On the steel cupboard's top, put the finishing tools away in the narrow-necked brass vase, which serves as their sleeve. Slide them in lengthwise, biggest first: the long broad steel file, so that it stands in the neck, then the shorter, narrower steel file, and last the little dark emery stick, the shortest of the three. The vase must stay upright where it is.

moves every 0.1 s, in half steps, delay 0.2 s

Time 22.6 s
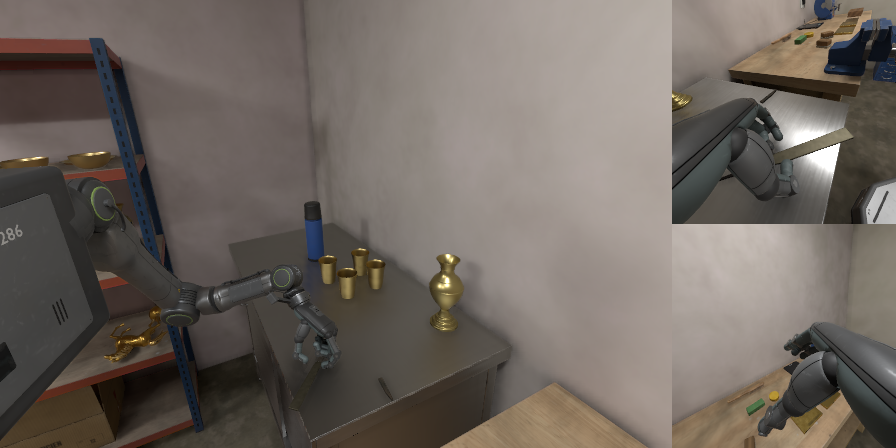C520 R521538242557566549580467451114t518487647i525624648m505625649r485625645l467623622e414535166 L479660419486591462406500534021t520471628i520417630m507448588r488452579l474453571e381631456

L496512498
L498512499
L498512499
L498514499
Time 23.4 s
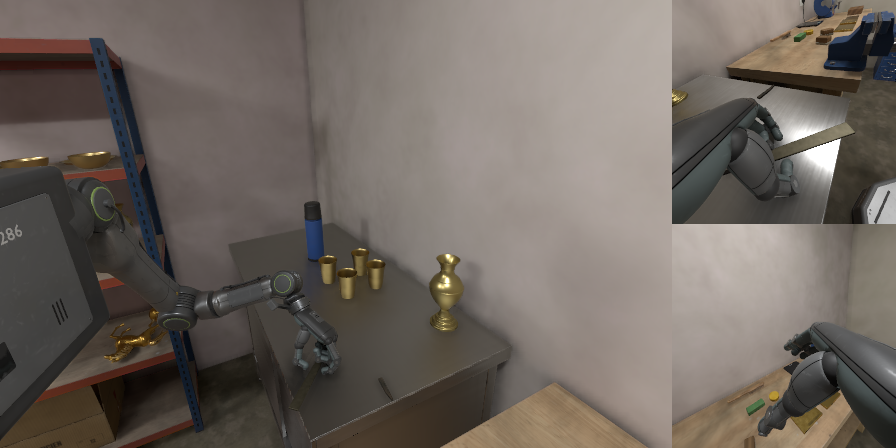C520 R521538242557566549580467451114t518487647i525624648m505625649r485625645l467623622e414535166 L479664418486591462406500534021t521471627i520418629m507448588r488452579l474453571e380633454

hold
Li499499501
hold
hold
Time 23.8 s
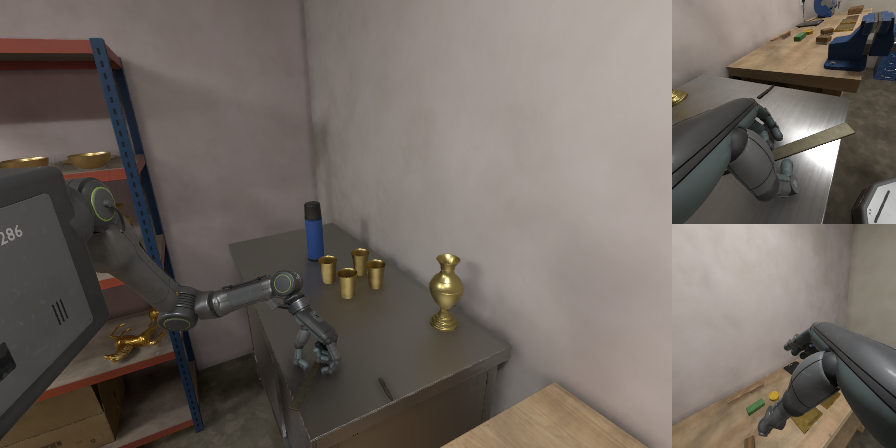C520 R521538242557566549580467451114t518487647i525624648m505625649r485625645l467623622e414535166 L479663418486591462406500534020t520471628i520418629m507448588r488452579l474453571e380633454

Lt500497500i500503500
Lt501495500i501505500
hold
Li500505500
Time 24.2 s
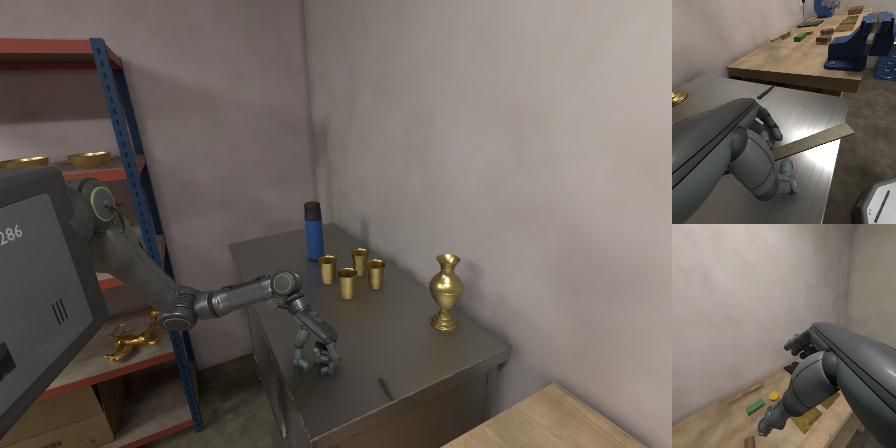C520 R521538242557566549580467451114t518487647i525624648m505625649r485625645l467623622e414535166 L478663418486591462406500534017t520469628i520420630m507448588r488452579l474453571e380633454

Li500505500
Lt500499500i501505500
Lt500498500i501505500
Lt500497500i501505500
